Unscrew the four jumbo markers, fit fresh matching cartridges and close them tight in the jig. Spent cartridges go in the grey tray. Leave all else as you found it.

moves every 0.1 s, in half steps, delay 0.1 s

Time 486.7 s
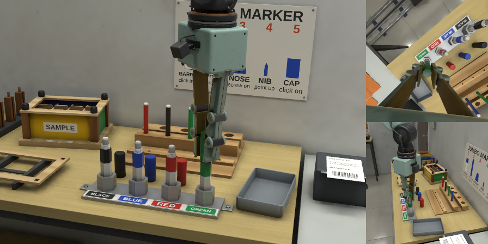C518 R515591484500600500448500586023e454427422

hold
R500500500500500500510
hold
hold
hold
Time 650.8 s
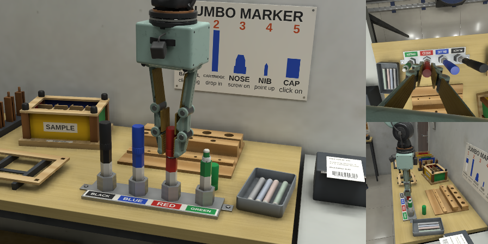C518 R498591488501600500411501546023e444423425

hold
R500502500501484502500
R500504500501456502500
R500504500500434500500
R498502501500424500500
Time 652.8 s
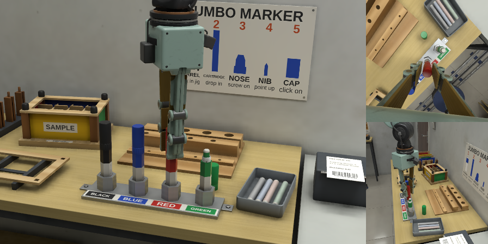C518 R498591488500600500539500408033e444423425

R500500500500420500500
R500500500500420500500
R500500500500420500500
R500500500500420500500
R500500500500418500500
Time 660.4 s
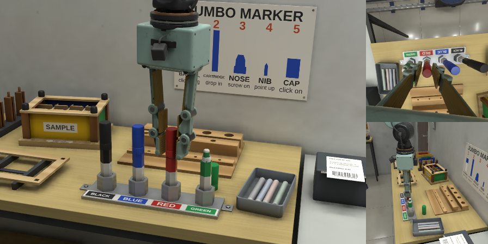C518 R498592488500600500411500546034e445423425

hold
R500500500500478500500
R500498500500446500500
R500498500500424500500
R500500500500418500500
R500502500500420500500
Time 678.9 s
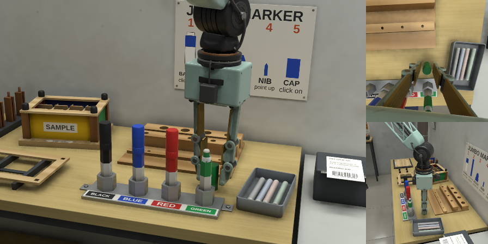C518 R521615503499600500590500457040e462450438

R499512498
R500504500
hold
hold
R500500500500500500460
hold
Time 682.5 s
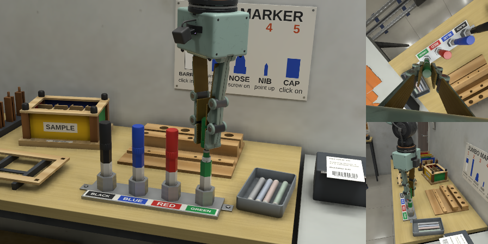C518 R515585484500600500446500584023e452424420

R501514497
R499520498
R500520500
R500518500
R500516500500502500500
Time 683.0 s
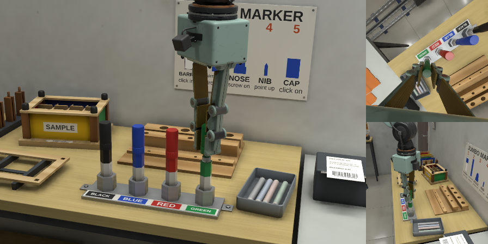C518 R515588484500600500446500584023e453426421

R500512500500510500500
R500510500500524500500
R500506500500548500500
R500504500500570500500
R500504500500580500500
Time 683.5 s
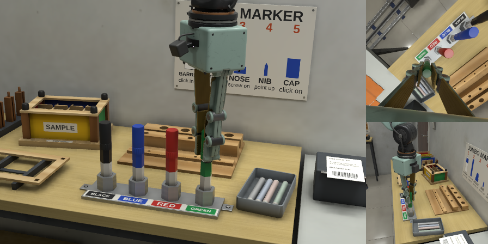C518 R515591484500600500464500593023e454427422

R500504500502580499500
R500504500502580499500
R500504500500580500500
R500504500500580500500
R500504500500580500500
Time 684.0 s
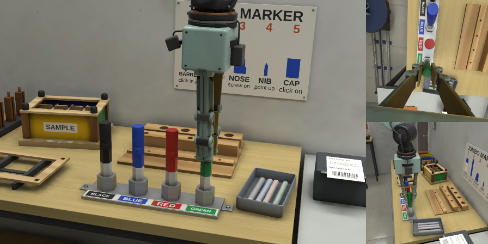C518 R515591484500600500538500593023e454427422

R500504500500580500500
R500504500500580500500
R500504500500580500500
R500504500500580500500
R500504500500580500500
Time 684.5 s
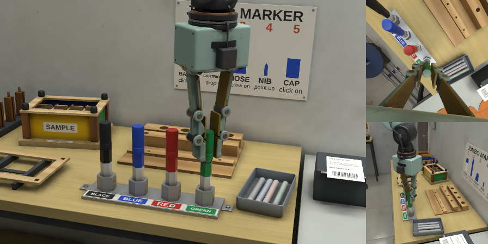C518 R515591484500600500591500541023e454427422

R500504500500580500500
R500504500500580500500
R500504500500580500500
R498504501500580500500
R498504501500580500500
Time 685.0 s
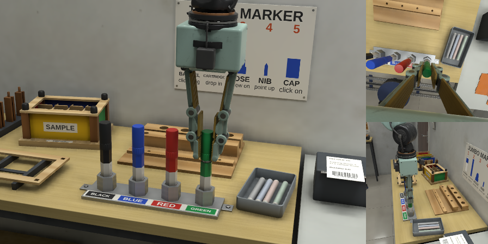C518 R515591484500600500594500467023e454427422

R500504500500580500500
R500504500500580500500
R500504500500580500500
R500504500500580500500
R500504500500580500500
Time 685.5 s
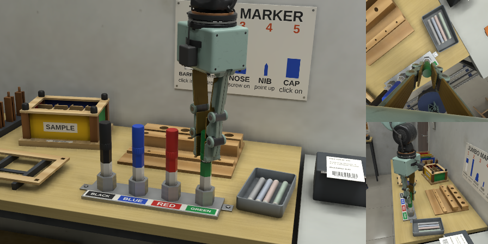C518 R515591484500600500546500411023e454427422

R500504500500580500500
R500504500500580500500
R500504500500580500500
R500504500500580500500
R500504500500580500500
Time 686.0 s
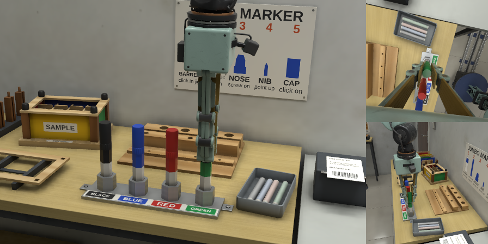C518 R515591484500600500472500404023e454427422

R500504500500580500500
R500504500500580500500
R500504500500582500500
R500504500500580500500
R500504500500580500500
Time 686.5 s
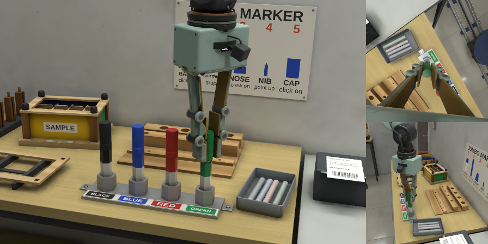C518 R515591484500600500414500450023e454427422

R500504500500580500500
R500504500500580500500
R500504500500580500500
R500504500500580500500
R500504500500570500500
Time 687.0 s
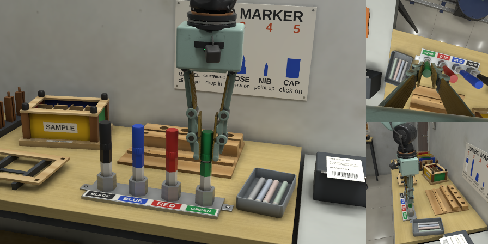C518 R515591484500600500403500523023e454427422

R500504500500540500500
hold
hold
R500500500
hold
hold
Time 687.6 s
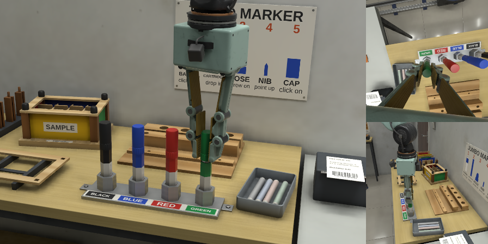C518 R515591484500600500415500553023e454427422

hold
hold
R500500500500500500510
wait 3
R500502500500482500500
R500504500500452500500
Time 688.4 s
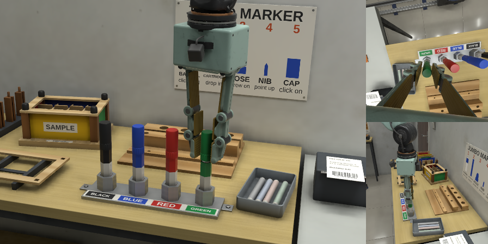C518 R515591484500600500414500551033e454427422

R500504500500430500500
R500500500500422500500
R500500500501420502500
R500500500501420502500
R500500500500420500500
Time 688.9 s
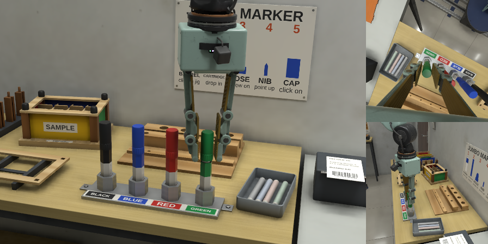C518 R515592484500600500401500485033e454427422

R500498500500420500500
R500500500500418500500
R500502500500418500500
R500500500500420500500
R500498500500420500500
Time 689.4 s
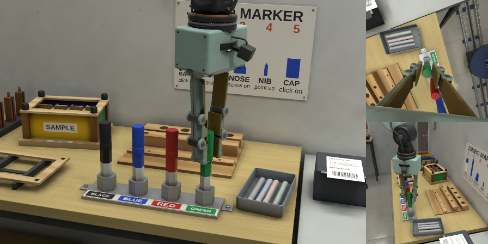C518 R515592484500600500440500420033e454427422

R500500500500420500500
R500500500500420500500
R500500500500420500500
R500500500500420500500
R500500500500420500500
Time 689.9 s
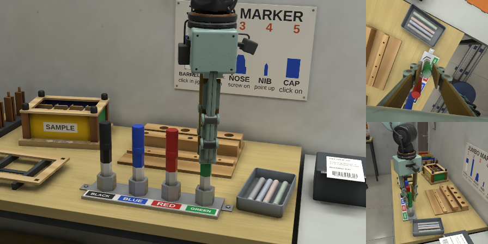C518 R515592484500600500512500401033e454427422

R500500500500420500500
R500500500500420500500
R500500500500420500500
R500500500500420500500
R500498500500420500500
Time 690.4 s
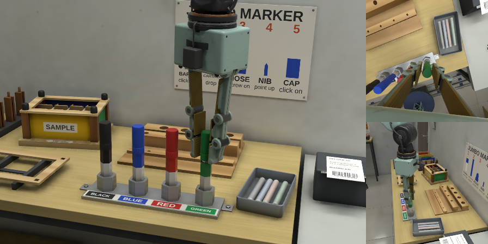C518 R515592484500600500578500437033e454427422

R500500500500420500500
R500500500500420500500
R500500500500420500500
R500500500500418500500
R500500500500420500500
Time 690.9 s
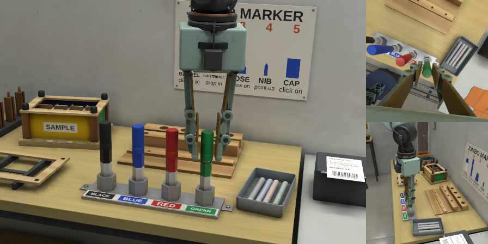C518 R515591484500600500600500509033e454427422

R500500500500420500500
R500500500500420500500
R500500500500418500500
R500500500500420500500
R500498500500420500500
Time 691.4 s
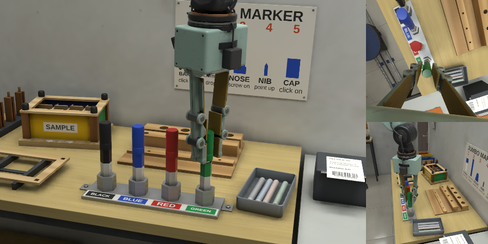C518 R515592484500600500564500577033e454427422

R500500500500420500500
R500500500500420500500
R500500500500420500500
R500500500500420500500
R500500500500420500500
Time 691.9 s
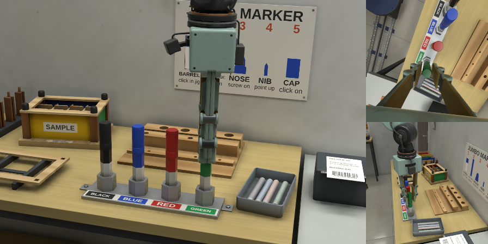C518 R515591484500600500493500600033e454427422

R500500500500420500500
R500500500500442500500
R500500500500474500500
hold
hold
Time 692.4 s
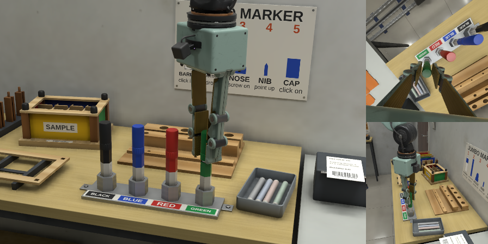C518 R515591484500600500446500584033e454427422

R500500500500500500466
hold
hold
hold
hold
hold
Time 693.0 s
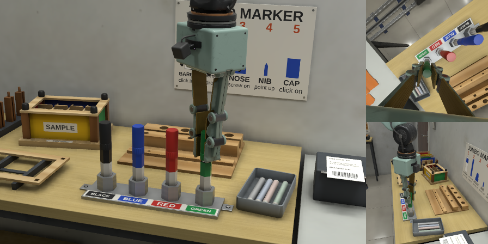C518 R515591484500600500446500584023e454427422

R500500500500508500500
R500500500500538500500
R500500500500568500500
R500500500500580500500
R500500500500580500500
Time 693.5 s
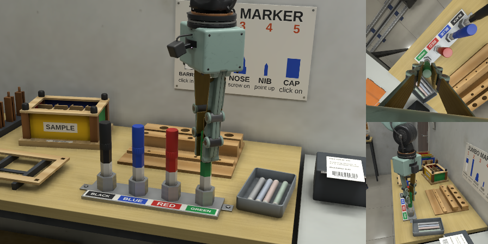C518 R515591484500600500471500596023e454427422

R500500500500580500500
R500500500500580500500
R500500500500580500500
R500500500500580500500
R500500500500580500500
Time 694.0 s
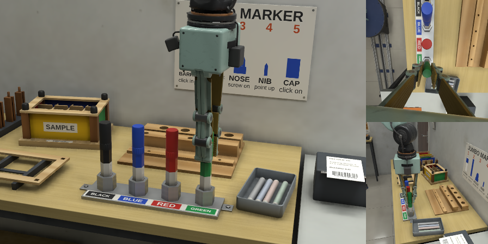C518 R515591484500600500546500589023e454427422

R500500500501580502500
R500500500501582502500
R500500500500582500500
R500500500500580500500
R500500500500580500500
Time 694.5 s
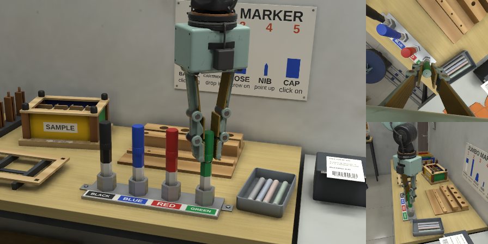C518 R515591484500600500595500532023e454427422

R500500500500580500500
R500500500500580500500
R500500500502580499500
R500500500500580500500
R500500500500580500500
